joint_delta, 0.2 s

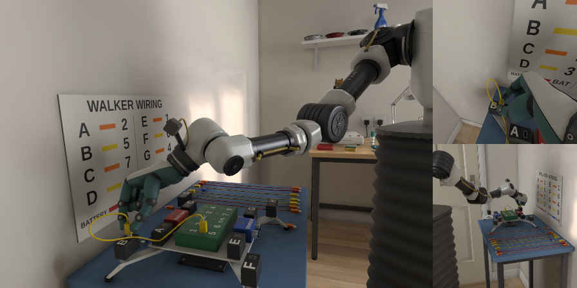R joints 50 4 39 -23 -42 80, 747 -321 103, 51 24 -83, 49 -87 5, 1, tips 16 35 124, 17 57 125, 6 45 63, -10 43 56, -22 42 51. Torso joints 368. Base. Camera 881 144 324, -59 -79 -16, -80 60 -4

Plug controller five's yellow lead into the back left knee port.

R498504500518502481499t504534484i507467481m500499500r500500501l500500500 B500500500
